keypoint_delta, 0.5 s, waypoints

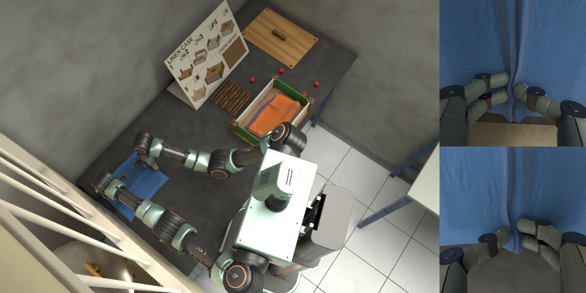R -349 1551 537, -8 99 -6, -79 -3 62, 9, tips 0 -11 139, 12 13 142, -12 18 143. L -462 1552 400, -1 100 1, 79 1 -62, 4, tips 0 9 138, 12 -13 142, -12 -12 142. Base. Camera 2368, -2 93 38, 100 2 0

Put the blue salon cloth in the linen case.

R501501500503499497496499502t500496504i500500503m500497502 L500499500506501495494501504t500506506i500500503m500499503 B500500500
